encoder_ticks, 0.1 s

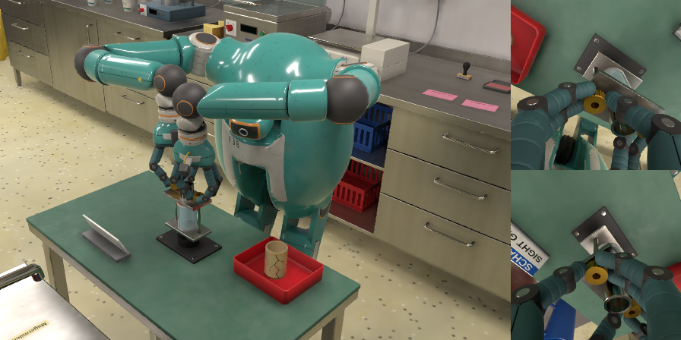R joints 94 46 -67 112 91 -89 -49, 401 -38 156, 8 8 -99, -71 70 0, 14, tips 0 -18 144, 12 8 144, -12 19 146. L joints 106 45 -83 96 -70 83 1, 428 47 157, -12 -4 -99, 34 -94 0, 15, tips 0 18 145, 12 -8 144, -12 -19 147. Torso joints 478. Base. Camera 1246 705 763, -75 -47 -46, -54 84 3
3122,2569,1290,3326,3084,1033,1490,14,0,-18,144,12,8,144,-12,19,146,3256,2564,1101,3140,1252,2992,2058,15,0,18,145,12,-8,144,-12,-19,147,478,0,0,2048

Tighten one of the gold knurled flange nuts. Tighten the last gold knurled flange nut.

3103,2574,1310,3303,3107,1033,1155,19,0,-21,145,12,9,144,-12,23,146,3267,2599,1081,3185,1252,2937,2369,19,0,19,144,12,-10,143,-12,-22,146,478,0,0,2048
